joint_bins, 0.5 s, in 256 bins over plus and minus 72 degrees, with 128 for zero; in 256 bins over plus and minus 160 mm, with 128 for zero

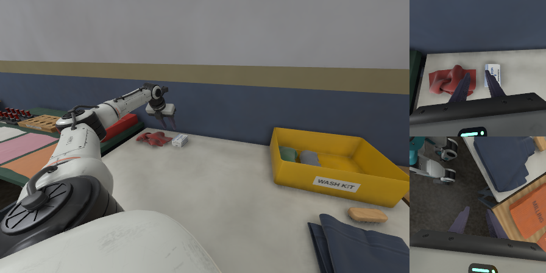R joints 97 74 -59 119 109 -112 -40, 359 -324 222, 15 10 -98, 99 -1 15, 50. L joints 101 94 -92 60 78 -67 13, 372 832 103, 35 37 -86, 73 -69 0, 45. Torso joints 285. Base. Head 57 29. Camera 119 77 462, 47 74 -48, 84 -54 0

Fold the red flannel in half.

128 128 128 128 128 128 128 100 118 125 116 116 144 151 120 85 128 128 128 128 128 128
